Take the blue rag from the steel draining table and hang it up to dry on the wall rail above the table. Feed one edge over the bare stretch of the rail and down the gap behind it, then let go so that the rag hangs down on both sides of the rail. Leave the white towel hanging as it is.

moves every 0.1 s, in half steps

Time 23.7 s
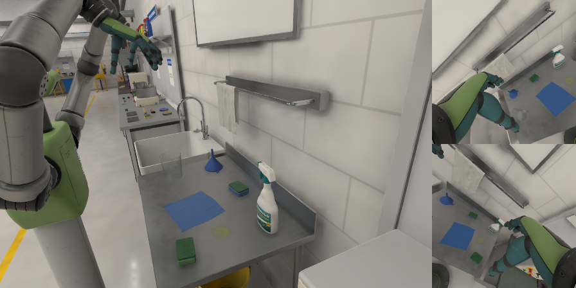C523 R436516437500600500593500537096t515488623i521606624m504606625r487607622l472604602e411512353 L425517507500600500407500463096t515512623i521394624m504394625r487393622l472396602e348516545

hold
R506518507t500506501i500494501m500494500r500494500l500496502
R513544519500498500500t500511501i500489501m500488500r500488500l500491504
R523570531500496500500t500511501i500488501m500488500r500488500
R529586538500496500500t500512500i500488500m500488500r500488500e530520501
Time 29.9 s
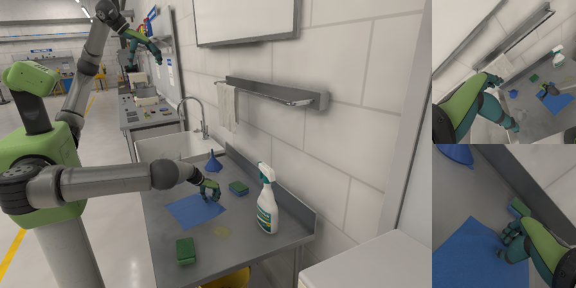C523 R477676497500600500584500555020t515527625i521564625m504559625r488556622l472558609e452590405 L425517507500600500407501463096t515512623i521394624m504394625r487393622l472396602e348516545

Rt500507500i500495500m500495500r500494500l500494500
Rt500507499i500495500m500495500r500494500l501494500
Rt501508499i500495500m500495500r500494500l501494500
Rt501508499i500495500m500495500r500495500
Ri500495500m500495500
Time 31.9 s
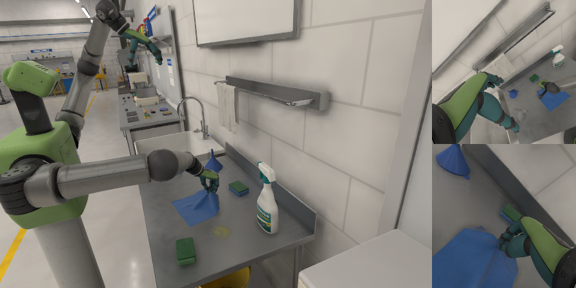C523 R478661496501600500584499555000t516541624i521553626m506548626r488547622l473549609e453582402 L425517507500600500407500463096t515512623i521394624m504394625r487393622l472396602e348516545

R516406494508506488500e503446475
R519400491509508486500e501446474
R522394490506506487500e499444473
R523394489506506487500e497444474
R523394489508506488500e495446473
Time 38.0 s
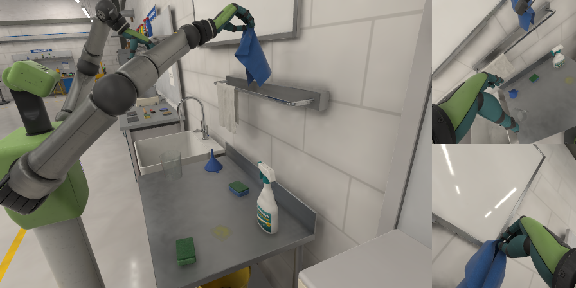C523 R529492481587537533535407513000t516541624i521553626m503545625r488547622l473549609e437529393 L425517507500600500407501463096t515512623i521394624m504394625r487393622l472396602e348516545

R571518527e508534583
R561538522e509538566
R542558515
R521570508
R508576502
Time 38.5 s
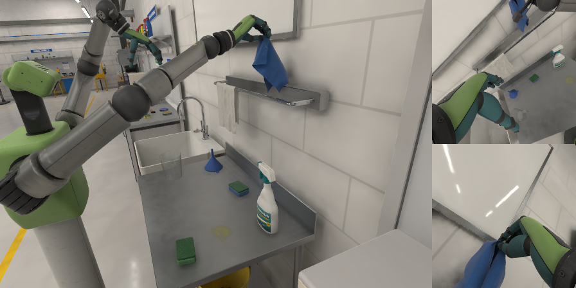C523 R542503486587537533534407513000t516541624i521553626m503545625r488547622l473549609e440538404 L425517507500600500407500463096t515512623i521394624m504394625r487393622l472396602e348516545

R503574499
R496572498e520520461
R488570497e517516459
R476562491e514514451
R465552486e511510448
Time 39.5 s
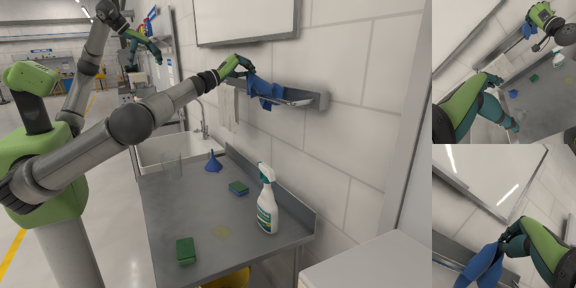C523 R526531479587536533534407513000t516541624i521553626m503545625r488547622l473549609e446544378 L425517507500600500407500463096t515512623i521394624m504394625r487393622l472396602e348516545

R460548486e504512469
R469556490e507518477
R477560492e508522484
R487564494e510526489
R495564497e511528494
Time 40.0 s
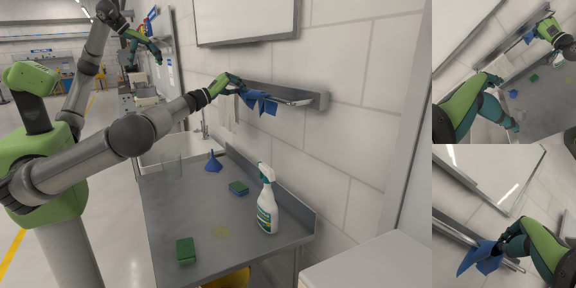C523 R518546476587536533534407513000t516541624i521553626m503545625r488547622l473549609e448549372 L425517507500600500407500463096t515512623i521394624m504394625r487393622l472396602e348516545

R502566501e513530501
R509562504e513530506
R521560508e512532512
R530556512e511532518
R533546513
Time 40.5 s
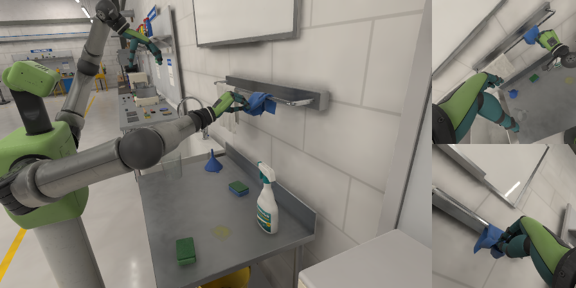C523 R522563478587536533534407513000t516541624i521553626m503545625r488547622l473549609e451558375 L425517507500600500407500463096t515512623i521394624m504394625r487393622l472396602e348516545

R532532513
R519518507
R505506503
hold
hold
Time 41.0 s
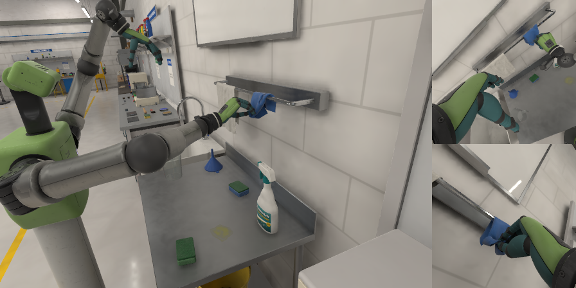C523 R526567480587536533534407513000t516541624i521553626m503545625r488547622l473549609e453561377 L425517507500600500407500463096t515512623i521394624m504394625r487393622l472396602e348516545

hold
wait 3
Rt502525488i499483493m502496497r500503500l499502500
Rt500507495i500498498m501508500r499511501l498511501
Rt498486500i499515500m501521501r499519501l498524501
Rt498477501i497519499m500525501r499527501l501524500
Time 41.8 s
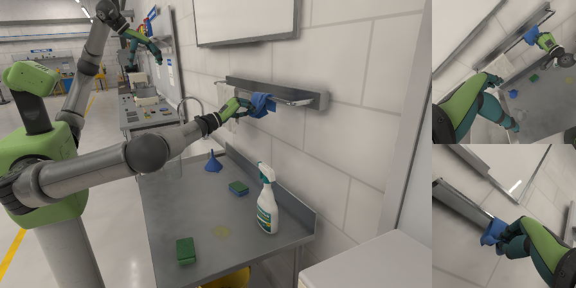C523 R526567480587536533534407513000t516542622i522556626m504554625r487557623l471561611e453561377 L425517507500600500407500463096t515512623i521394624m504394625r487393622l472396602e348516545

Rt499475502i498516500m501520500r501517499
Rt500487500i499510499m500511499r501509498
Rt500496500l500502499
hold
hold
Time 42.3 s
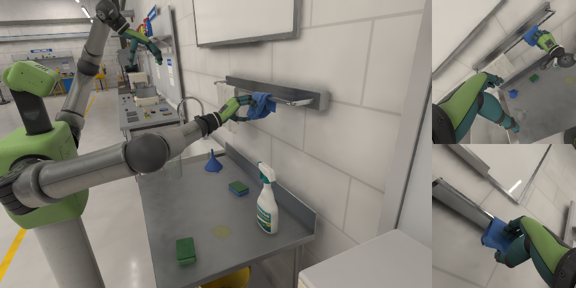C523 R526567480587536533534407513040t515519624i521574625m504575625r487575621l472577609e453561377 L425517507500600500407500463096t515512623i521394624m504394625r487393622l472396602e348516545

hold
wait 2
R491502496t500499500i500501500m500501500r500501500l500501500
R478504490t500493500i500507500m500507500r500507500l500507500
R467504487t500488500i500512500m500512500r500512500l500512500e496492480
R461504484t500484500i500516500m500516500r500516500l501514499e495490478
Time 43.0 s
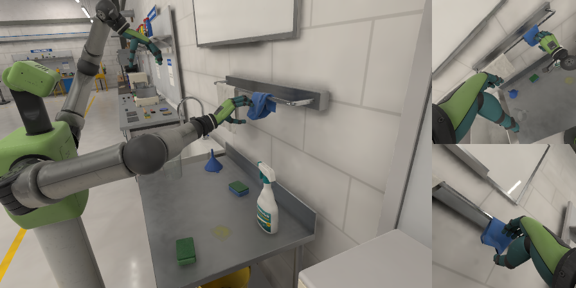C523 R520568477587536533534407513058t515511625i521584625m504584625r487584621l472587609e452561375 L425517507500600500407500463096t515512623i521394624m504394625r487393622l472396602e348516545

R460504481t500483500i500517500m500517500r500515500l501513497e497494474
R458504476t500485500i500515500m500517500r500514500l500512495e496496471
R455502468t500485498i500511500m500514500r500512500l500508496e493494464
R452502462t500491498l499508496e491494458
R450502457i500504499r500506500e490496456
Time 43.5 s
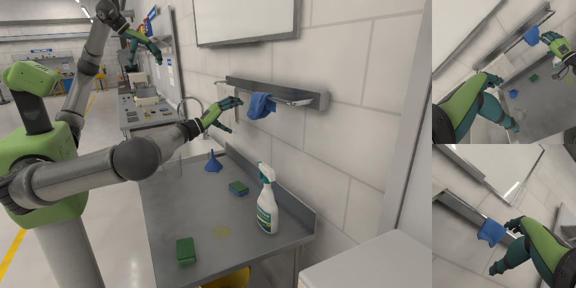C523 R508569469587536533534407513096t515489623i521603625m504606625r487604622l472603603e450559366 L425517507500600500407500463096t515512623i521394624m504394625r487393622l472396602e348516545

R453502458e488498455
R463500465e490498464
R472500476
R484500486
R495500496
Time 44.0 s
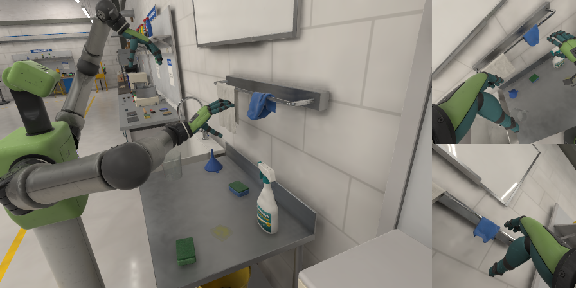C523 R500569462587536533534407513096t515488623i521605624m504606625r487607622l471605602e448559357 L425517507500600500407500463096t515512623i521394624m504394625r487393622l472396602e348516545

hold
hold
hold
hold
hold
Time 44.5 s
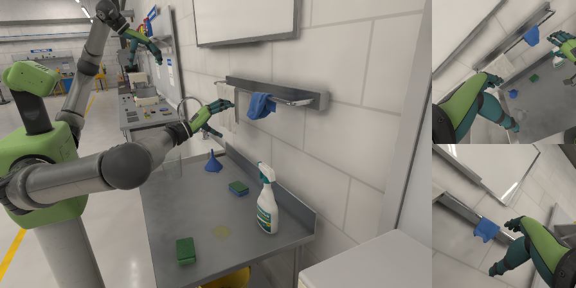C523 R500569462587536533534407513096t515488623i521605624m504606625r487607622l471605602e448559357 L425517507500600500407500463096t515512623i521394624m504394625r487393622l472396602e348516545

hold
hold
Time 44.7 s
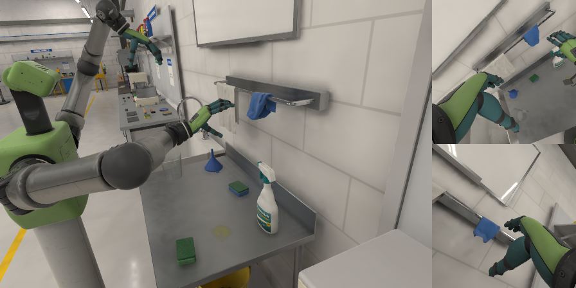C523 R500569462587536533534407513096t515488623i521605624m504606625r487607622l471605602e448559357 L425517507500600500407500463096t515512623i521394624m504394625r487393622l472396602e348516545

hold
hold
hold
hold
hold
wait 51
done
